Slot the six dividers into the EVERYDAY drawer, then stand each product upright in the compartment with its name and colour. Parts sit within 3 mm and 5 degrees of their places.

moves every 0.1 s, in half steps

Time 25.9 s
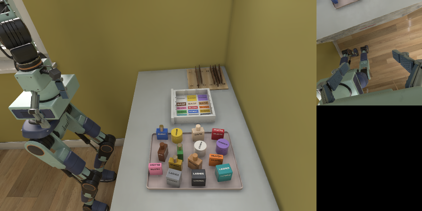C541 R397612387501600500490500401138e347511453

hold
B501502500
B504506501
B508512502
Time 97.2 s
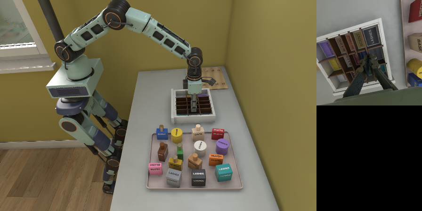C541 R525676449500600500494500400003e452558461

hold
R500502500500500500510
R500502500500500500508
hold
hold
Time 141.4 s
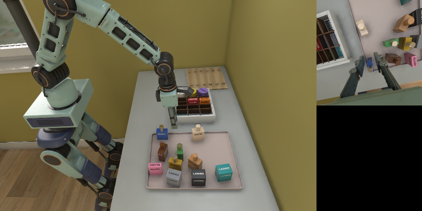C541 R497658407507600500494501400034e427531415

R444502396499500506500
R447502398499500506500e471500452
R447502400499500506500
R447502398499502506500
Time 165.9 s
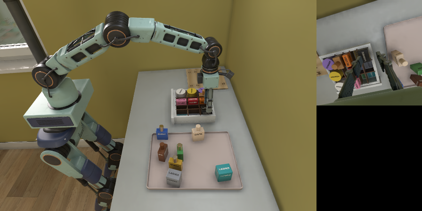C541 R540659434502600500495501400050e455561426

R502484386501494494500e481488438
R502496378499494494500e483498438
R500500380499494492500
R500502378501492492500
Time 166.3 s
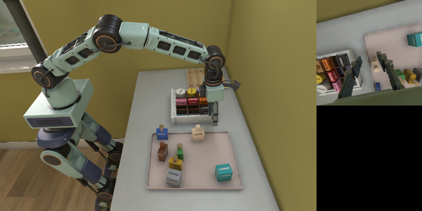C541 R540657408508600500500500400054e451559412

R501502382501492492500
R502502380499494492500
R502502376499494492500
R502502378501494492500
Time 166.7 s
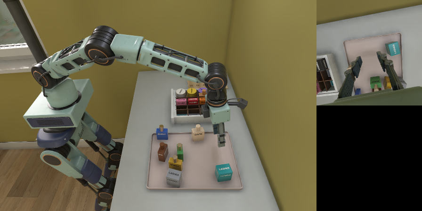C541 R540657381514599501506501400054e449564400

R502502386501496492500
R502502408
R502500433498498498500
R502500465498498498500
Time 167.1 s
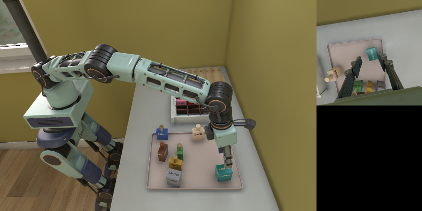C541 R541658360517598502508501400054e448574391

hold
hold
hold
hold
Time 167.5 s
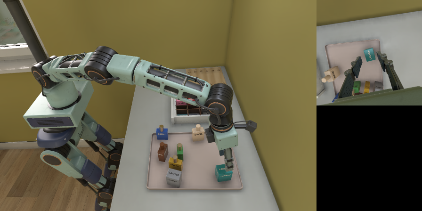C541 R541657359518598502509500400054e448574391

hold
R500522502
R500546502502498500500
R502560500
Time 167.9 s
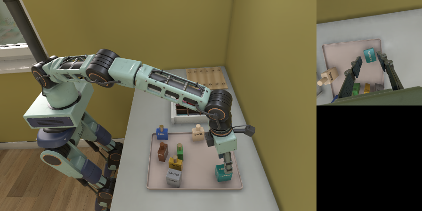C541 R541664359518598503509501400054e449577391

R502556498500500500500
R500544502
R500530502
R500514500
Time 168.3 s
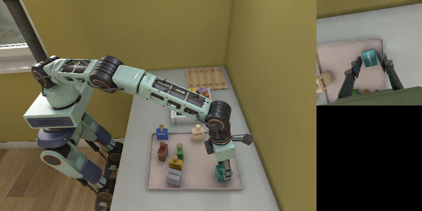C541 R541673359517598502509501400054e450582390

hold
hold
R500500498500500500484
hold
hold
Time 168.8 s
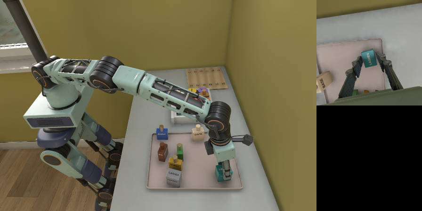C541 R541673359518598502509501400044e450582390

hold
R500500500500500500497
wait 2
R498474502
R497446507
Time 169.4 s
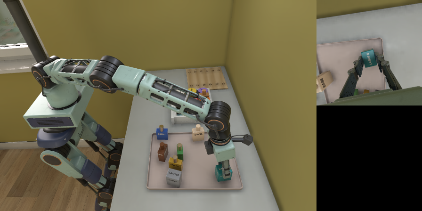C541 R541671359517598502509501400039e450581390

R491420526500502500500
R481410550500504500500
R473418572500504500500e461396521
R466436590500506502500
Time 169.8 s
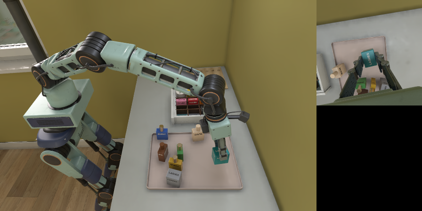C541 R537653369518598501507500400039e443561394

R461456601500506502500
R461470609502506500500
R459480609502506500500
R457488610500506502500
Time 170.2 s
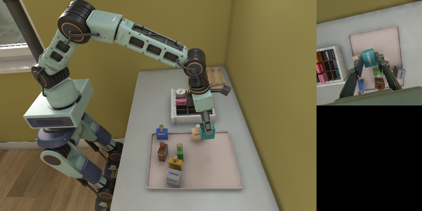C541 R528646392519598501502500400039e435543404

R457496611500506502500
R458500613502506502500
R459500611502504502500
R459500611500504502500
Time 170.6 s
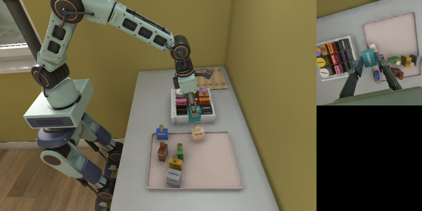C541 R519645417519598500498500400039e430533416

R458502613500504502500
R461502607500504502500
R469502585
R477502561502502500500
